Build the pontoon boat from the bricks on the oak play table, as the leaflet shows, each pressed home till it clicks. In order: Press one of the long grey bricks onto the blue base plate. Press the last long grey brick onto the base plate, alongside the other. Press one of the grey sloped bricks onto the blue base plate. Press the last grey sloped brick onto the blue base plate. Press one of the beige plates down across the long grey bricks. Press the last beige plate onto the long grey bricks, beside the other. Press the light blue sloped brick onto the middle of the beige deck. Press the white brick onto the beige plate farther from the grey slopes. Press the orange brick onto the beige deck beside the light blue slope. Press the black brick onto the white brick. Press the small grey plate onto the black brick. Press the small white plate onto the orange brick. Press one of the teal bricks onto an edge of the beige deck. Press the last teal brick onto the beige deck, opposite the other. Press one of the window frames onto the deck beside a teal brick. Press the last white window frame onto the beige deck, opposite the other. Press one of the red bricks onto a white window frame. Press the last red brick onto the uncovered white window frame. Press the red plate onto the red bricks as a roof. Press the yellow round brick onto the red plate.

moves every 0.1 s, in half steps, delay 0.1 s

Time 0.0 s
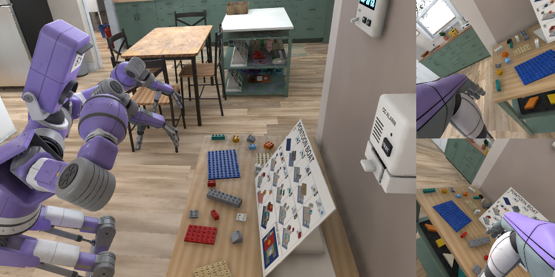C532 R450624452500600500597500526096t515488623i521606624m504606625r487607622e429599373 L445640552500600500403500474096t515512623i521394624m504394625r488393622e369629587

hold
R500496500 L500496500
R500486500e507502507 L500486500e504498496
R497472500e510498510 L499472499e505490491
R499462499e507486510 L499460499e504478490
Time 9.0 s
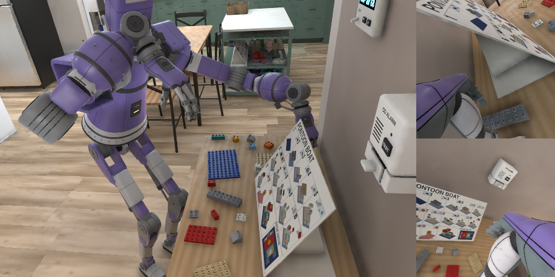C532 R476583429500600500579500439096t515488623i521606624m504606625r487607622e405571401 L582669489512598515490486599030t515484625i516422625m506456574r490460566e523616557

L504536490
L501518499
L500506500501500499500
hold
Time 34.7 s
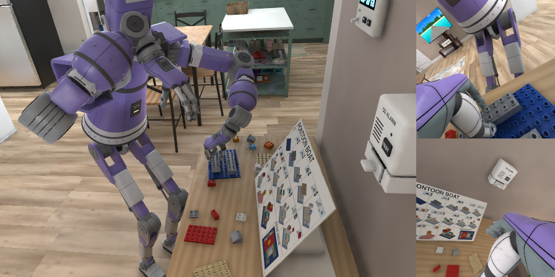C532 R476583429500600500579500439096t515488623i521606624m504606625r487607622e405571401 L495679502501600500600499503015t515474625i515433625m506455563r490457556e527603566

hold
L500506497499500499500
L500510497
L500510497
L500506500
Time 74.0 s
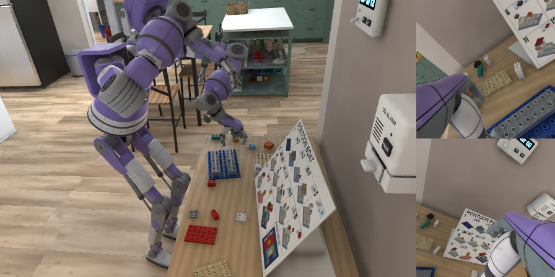C532 R502583474500600500592500462096t515488623i521606624m504606625r487607622e441571429 L519669517500600501400500501043t515493621i515415619m506456574r490460566e524595580

L588498470499506501500t500494491i500504493e503484506
L592512477497508500500t500497493i500503494e502492507
L590522479497510500500t500497499i501504498e500500506
L576528486497510500500t500499498i500501498e500506500
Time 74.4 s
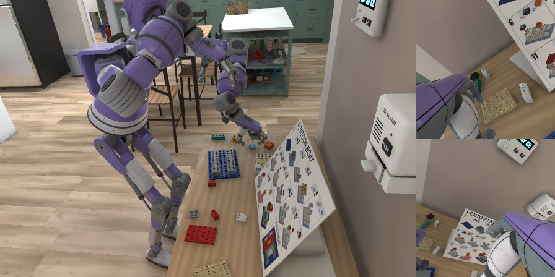C532 R502584474500600500592500462096t515488623i521606624m504606625r487607622e441571429 L540672510499600500400499508032t515486610i515421611m506456574r490460566e524593581

L562526489499508499500t500500499
L538526494499506499500i500499499
L515524498
L503516500
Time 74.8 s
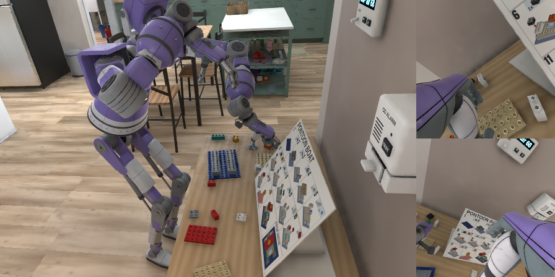C532 R502584474500600500592500462096t515488623i521606624m504606625r487607622e441571429 L546677509499600500401499511033t515486609i515420610m506456574r490460566e524595580

hold
hold
L500500500
L500502500
L500512500
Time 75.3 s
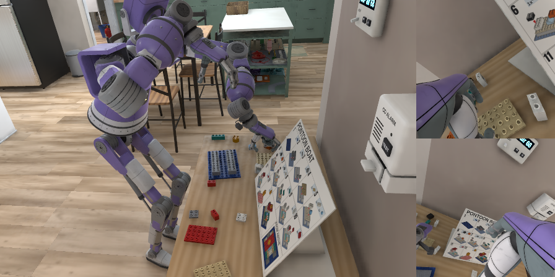C532 R502584474500600500592500462096t515488623i521606624m504606625r487607622e441571429 L546677509500600500401500511033t515486609i515420610m506456574r490460566e524596580

L499526499
L497536497
L497540497
L500534500
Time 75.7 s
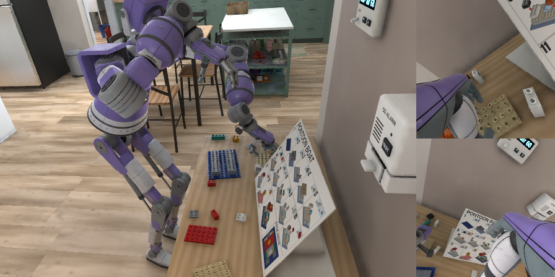C532 R502584474500600500592500462096t515488623i521606624m504606625r487607622e441571429 L546684508500600500401500511033t515486609i515420610m506456574r490460566e522601579

L500526500
L500514500
hold
Lt501497498i501502498
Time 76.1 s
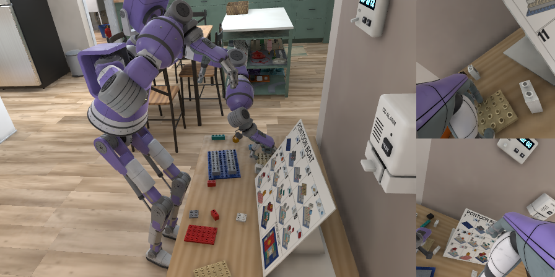C532 R502583474500600500592500462096t515488623i521606624m504606625r487607622e441571429 L546687508500600499401500511033t515486609i515420610m506456574r490460566e522603578

Lt501495498i501505498
Lt501495498
Lt500499500i500501500
Lt500497500i500503500m500500499r500500499
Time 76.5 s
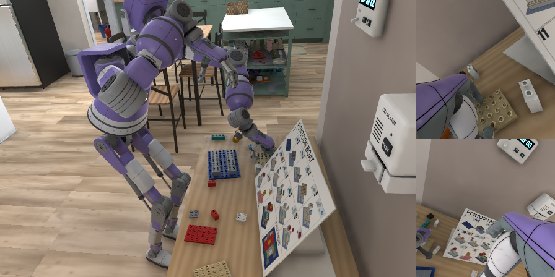C532 R502584474500600500592500462096t515488623i521606624m504606625r487607622e441571429 L546687508500600500401500511030t516484608i516422608m506456574r490460566e522603578

Lt500495500i500505499m500500497r500500497
hold
Lm500500497r500500497
Lm500500497r500500497
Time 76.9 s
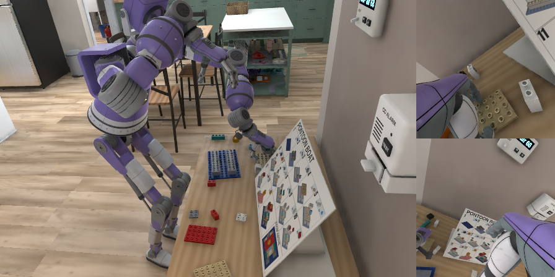C532 R502584474500600500592500462096t515488623i521606624m504606625r487607622e441571429 L546687508500600500401500511029t516484608i516422608m506456571r490460562e522603578

Lm500500497
Lm500500497r500500497
L500500500
L500494500m500500497r500499497e503490497
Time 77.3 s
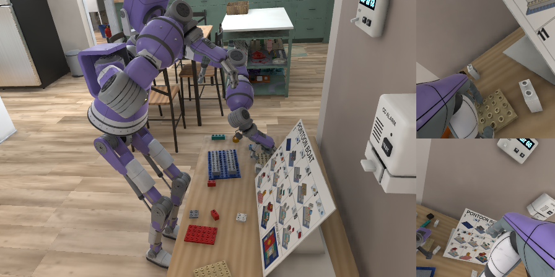C532 R502584474500600500592500462096t515488623i521606624m504606625r487607622e441571429 L546687508500600500401500511029t516484608i516422608m506456567r490459559e522603578

L500488500
L500482500i501505499m500500497
L500482500m500499498r500499499
L500480500
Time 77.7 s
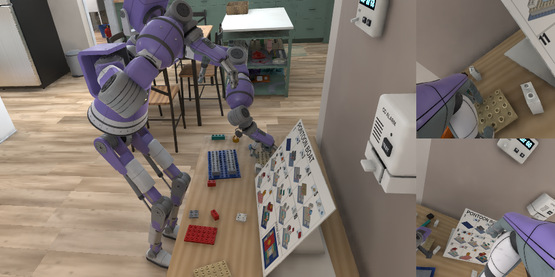C532 R502584474500600500592500462096t515488623i521606624m504606625r487607622e441571429 L546684509500600500401500511030t515484608i516422608m506456564r490458557e523600579

L500476500
L500468500
L499458499500502500500
L496444496500510500500e510462512
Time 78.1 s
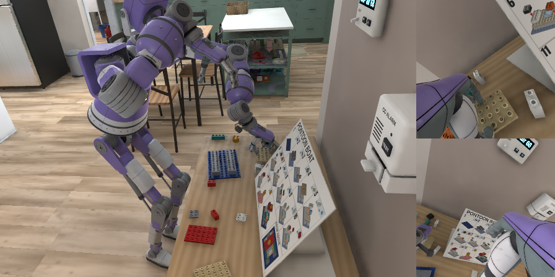C532 R502584474500600500592500462096t515488623i521606624m504606625r487607622e441571429 L546677509500600499401500512030t515484608i516422608m506455563r490458556e524597580

L488438492500520500500e511454515
L483448489501530499500e508460518
L478460485500534500500e505470515
L477470484501538501500e505472515
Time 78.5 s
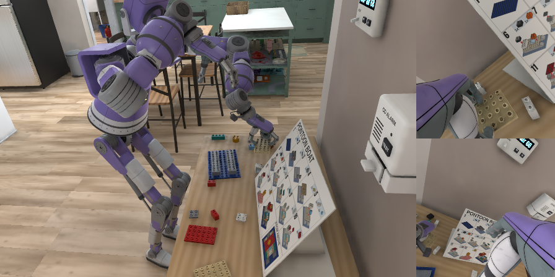C532 R502583474500600500592500462096t515488623i521606624m504606625r487607622e441571429 L543666506501600500405501531030t515484608i516422608m506455563r490458556e525588584

L477476484501538501500
L477480484500538500500
L474484484499536501500
L471488484499536501500
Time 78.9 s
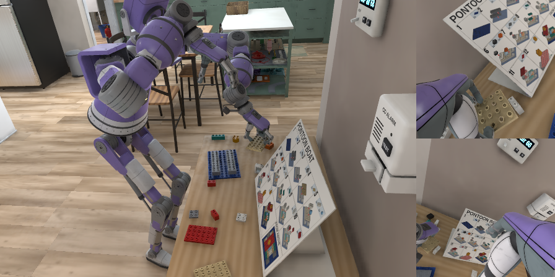C532 R502584474500600500592500462096t515488623i521606624m504606625r487607622e441571429 L537662503500600500417500556030t515484608i516422608m506455563r490458556e526585586

L467492483500538500500
L464500483499538501500e500488500
L462506482499538501500
L460510482499536501500
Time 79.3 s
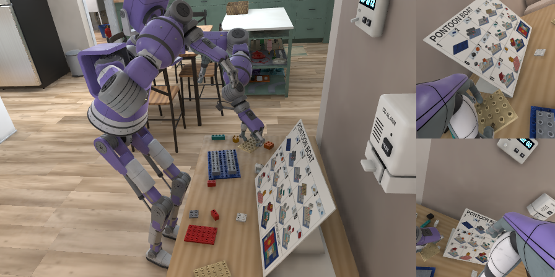C532 R502583474500600500592500462096t515488623i521606624m504606625r487607622e441571429 L530661499500600500436500577030t515484608i516422608m506455563r490458556e526582587

L454516482500536503500
L451518482500538503500
L450520484499538501500
L450520486499538501500e499500483
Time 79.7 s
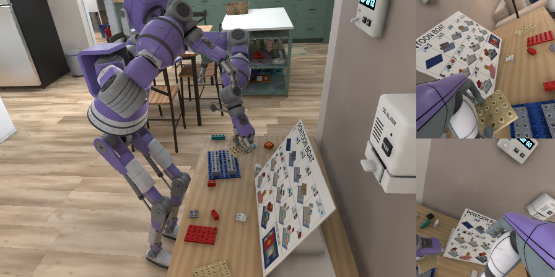C532 R502584474500600500592500462096t515488623i521606624m504606625r487607622e441571429 L520665496499600500459500591030t515484608i516422608m506455563r490458556e526584584

L449522491499538501500e499496480
L447520492500538500500
L447522495501536499500
L453528498501534499500
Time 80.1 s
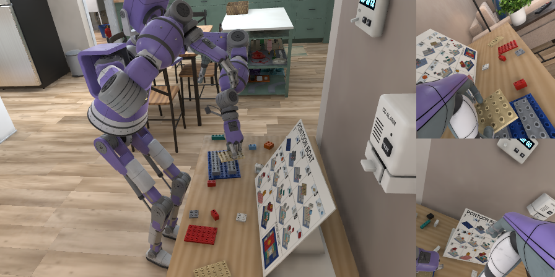C532 R502584474500600500592500462096t515488623i521606624m504606625r487607622e441571429 L509670494499600500486500599030t515484608i516422608m506455563r490458556e526583580

L460534499500528500500
L477534501500516500500
L492532500
L500520500
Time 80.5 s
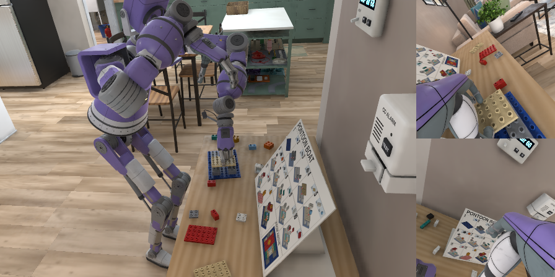C532 R502584474500600500592500462096t515488623i521606624m504606625r487607622e441571429 L503677494500600500499500600030t515484608i516422608m506455563r490458556e525587577

hold
L500500500
hold
hold
L501504501
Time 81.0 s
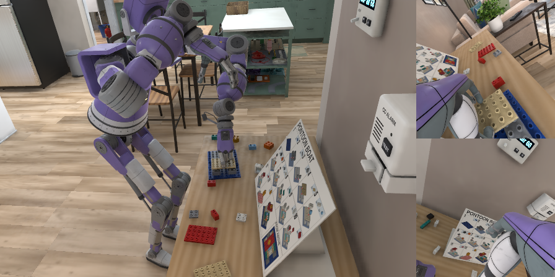C532 R502584474500600500592500462096t515488623i521606624m504606625r487607622e441571429 L503678494500600500499500600030t515484608i516422608m506455563r490458556e525588577

L501508501
L501508501
L500506500501500501500
L500506500
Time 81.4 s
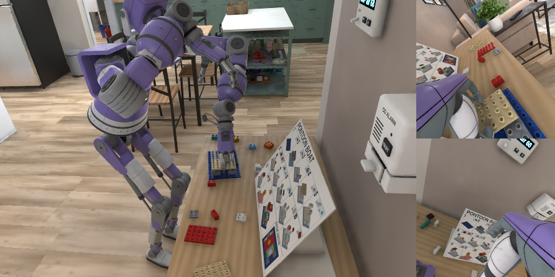C532 R502584474500600500592500462096t515488623i521606624m504606625r487607622e441571429 L503679494499600501499499600030t515484608i516422608m506455563r490458556e525589577

L500508500
L500508500
L500508500
L500512500
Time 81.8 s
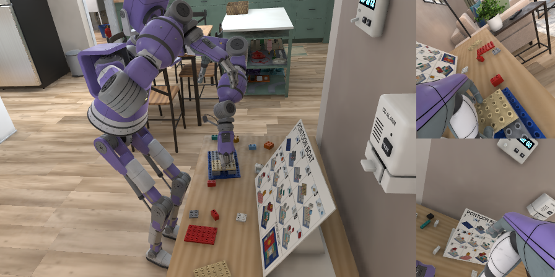C532 R502583474500600500592500462096t515488623i521606624m504606625r487607622e441571429 L503680494499600501499499600030t515484608i516423608m506455563r490458556e524590576

L500514500
L500514500
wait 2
L500506500
L500502500t501495499i500503500r500499500
L500500500t500499500i500501500r500499500
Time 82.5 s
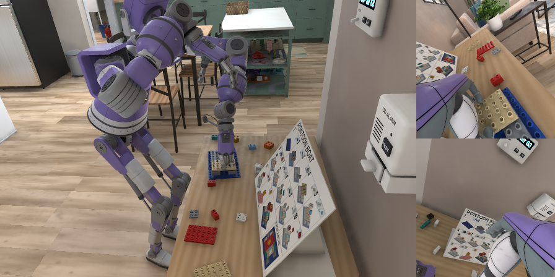C532 R502584474500600500592500462096t515488623i521606624m504606625r487607622e441571429 L503680494499600501499499600030t515485608i516423608m506455563r490457556e524590576

Lt500501500i500499500r500501500
Lt500502502i500499500r500501500
Lt499503504i499498502
Lt499502503i499498503
Lt499502502
Lt499503503i500499501
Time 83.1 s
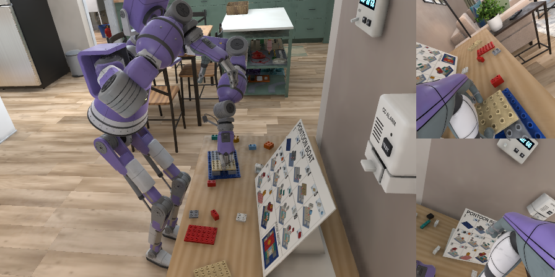C532 R502583474500600500592500462096t515488623i521606624m504606625r487607622e441571429 L503679494499600501499499600032t515485610i515421610m506455563r490458556e524589576

L500504503t499504503
L500496503t499505503
L502486504e501484501
L501470501e503472503
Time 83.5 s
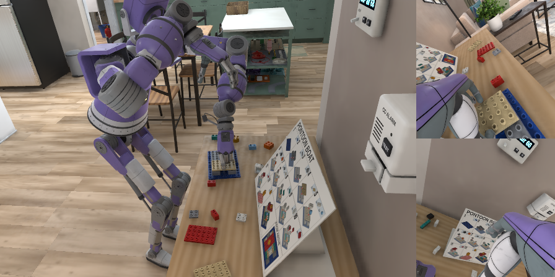C532 R502584474500600500592500462096t515488623i521606624m504606625r487607622e441571429 L503678494499600501499499600037t514489613i515420611m506455563r490458556e525588576

L500460500t501499498i500499501m500501504r500501504e503464503
L500470500m500501507r500501505e501474499
Lt501498498m500501507r500502506
Lm500500506r500501505
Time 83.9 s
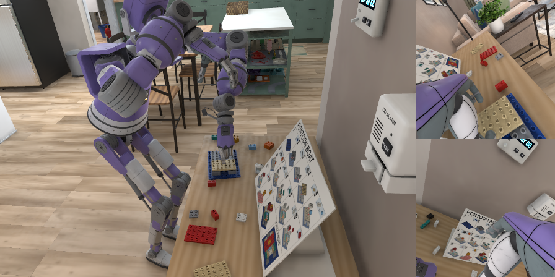C532 R502584474500600500592500462096t515488623i521606624m504606625r487607622e441571429 L503672494499600501499499600035t515488611i515419612m506457570r490459561e525582577

Lm500500504r500500504
hold
Lt513493503i500493502m500500507r500500502
Lt539474501i502471504m498491531r500502516
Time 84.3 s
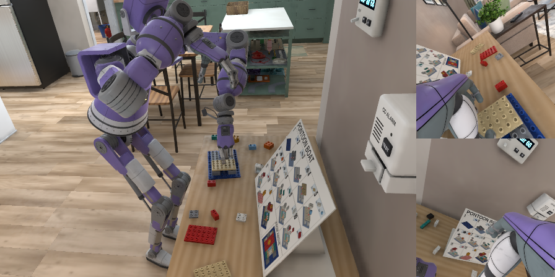C532 R502583474500600500592500462096t515488623i521606624m504606625r487607622e441571429 L503672494499600501499499600034t519486612i515417612m506457575r490460566e525582577

Lt552453489i505455497m497449551r497476548
Lt540438472i509455487m498404529r493424547
Lt507437464i509469482m500408496r493403516
Lt485454472i506487490r496423481
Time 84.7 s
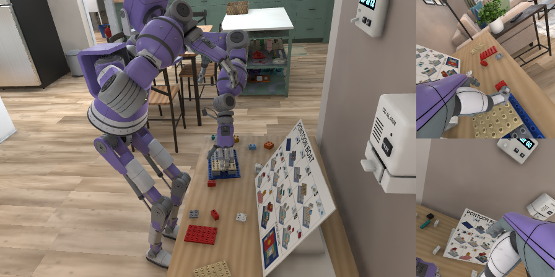C532 R502583474500600500592500462096t515488623i521606624m504606625r487607622e441571429 L503672494499600501499499600040t575421588i524363603m504367619r484390620e525582577

Lt488479485i503494494m501484488r500474486
Lt494496498i498508509m501500500r500495496
Lt497514510i491538525m499537518r500520512
Lt488528514i491570528m500586506r503569512
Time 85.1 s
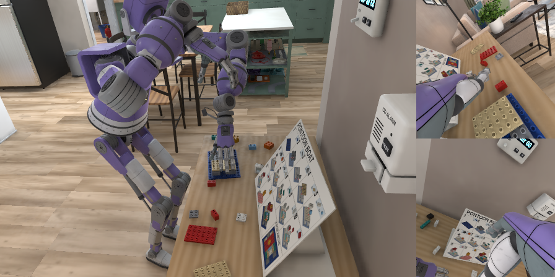C532 R502584474500600500592500462096t515488623i521606624m504606625r487607622e441571429 L503672494499600501499499600020t560403579i522372612m504363616r483366608e525582577

Lt476540508i496578514m502591468r507593477
Lt468541496i499550501m502558452r507569452
Lt476528493i500523497m502518467r504526455
Lt488515497i499505499
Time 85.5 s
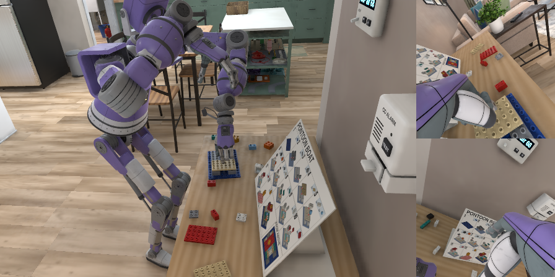C532 R502584474500600500592500462096t515488623i521606624m504606625r487607622e441571429 L503672494499600501499499600000t527450583i517446626m506456580r490460573e525582577

Lt496504498i500503499m500501494r500500493
Lt497503498m500500496
L501506501499500499500i501504499
L503514500i501503499
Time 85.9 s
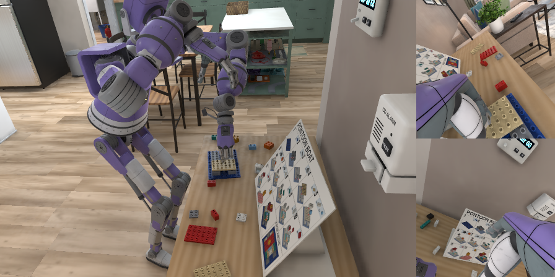C532 R502583474500600500592500462096t515488623i521606624m504606625r487607622e441571429 L503673494500600501499499600000t522455581i517450625m506456575r490460566e525583577

L503520500499498499500i500502499
L500520500
L499522501
L500524503i499496502
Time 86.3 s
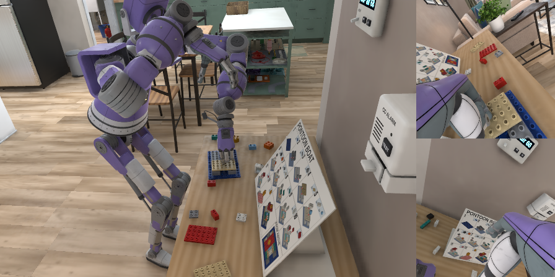C532 R502583474500600500592500462096t515488623i521606624m504606625r487607622e441571429 L504676494500600499498501600000t521456580i518454623m506456574r490460566e525587578

L499536507i499495502
L499548510i499495502
L498550514i499495502
L498542514i499493503
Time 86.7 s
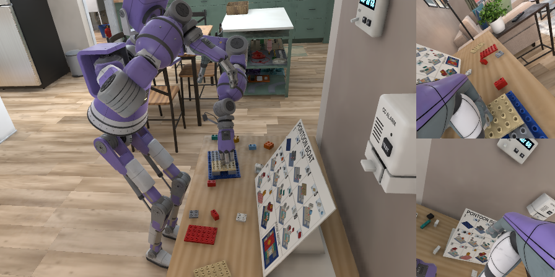C532 R501583474500600500592500462096t515488623i521606624m504606625r487607622e441571429 L504677493500600498498502600000t521456580i518459622m506456574r490460566e525589578

L498522517
L498504517i498491503
L498492511i499492502
L499482504i499495501e503474500
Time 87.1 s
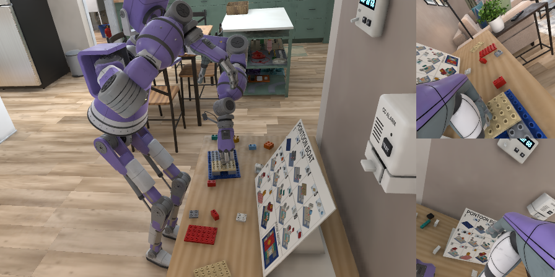C532 R502584474500600500592500462096t515488623i521606624m504606625r487607622e441571429 L504677495500600500498500600000t521456580i517453624m506456574r490460566e525588579

L500474497e501472493
L500476494i500498501
L498486496
Li500499500
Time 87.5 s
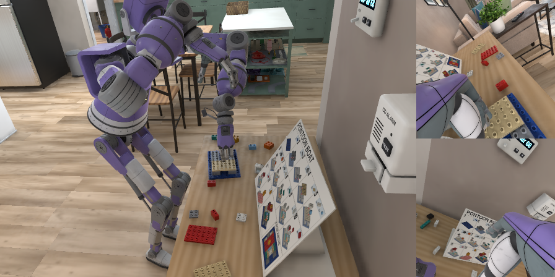C532 R502583474500600500592500462096t515488623i521606624m504606625r487607622e441571429 L503672494500600500498500600000t521456580i517451625m506456574r490460566e525583578

Li500501500
L500500500
hold
Ri499500500m500493500r500499500
Ri497500500m500467494r500480501
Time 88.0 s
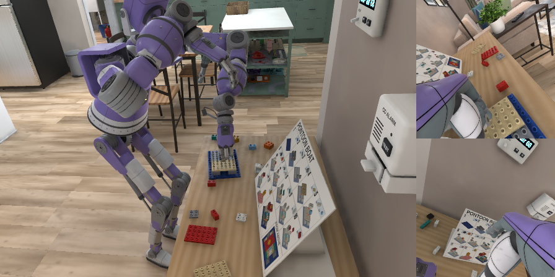C532 R502583474500600500592500462096t515488623i521606624m504604625r487606622e441571429 L503672494500600500498500600000t521456580i517452625m506456574r490460566e525583578

Ri495500500m501445473r501448487
Rm502451457r502439457
Ri497500500m502475462r502461448
Rm501493480r502488463
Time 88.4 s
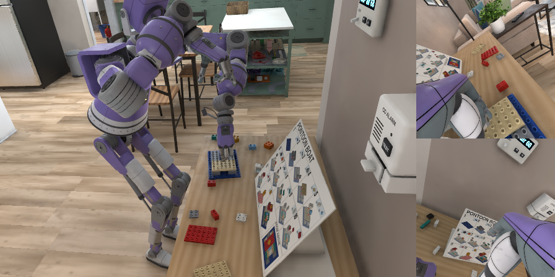C532 R502583474500600500592500462072t515488623i515605624m506544581r490540575e441571429 L503672494500600500498500600000t521456580i517452625m506456574r490460566e525583578

Rm500498493r501498488
Rm500499495r500500495
Rm500500496 L501498501
L509488511500494500500
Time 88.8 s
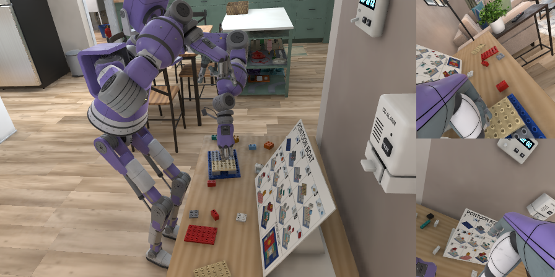C532 R502583474500600500592500462071t515488623i515605624m506543575r490540567e441571429 L504672494500600500498500600000t521456580i517452625m506456574r490460566e525583578

L518476522500484500500
L531460537499474501500
L540450545500468503500
L546448551500464503500e500470562
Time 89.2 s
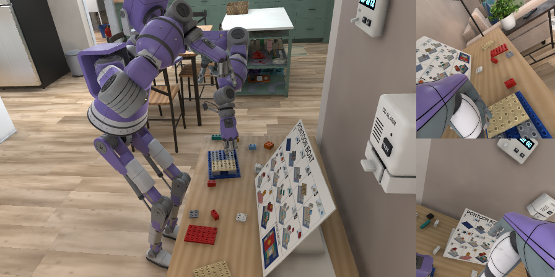C532 R502583474500600500592500462072t515488623i515605624m506544574r490540566e441571429 L510664501499600500481500598000t521456580i517452625m506456574r490460566e526580589

L549450550500464503500
L553454552499462504500
L553458552499462504500
L556460552499464504500
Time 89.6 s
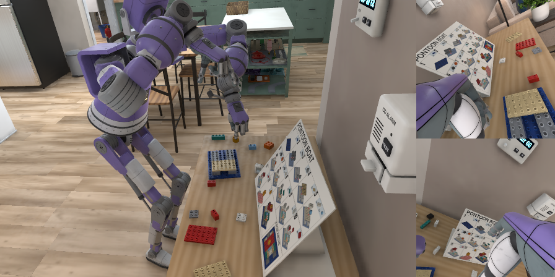C532 R502584474500600500592500462072t515488623i515605624m506544574r490540566e441571429 L520654512497600498455500589000t521456580i517452625m506456574r490460566e525575603

L556460552500464503500e487478556
L556460552499462501500e485474549
L554458553500462500500
L552458556500462500500
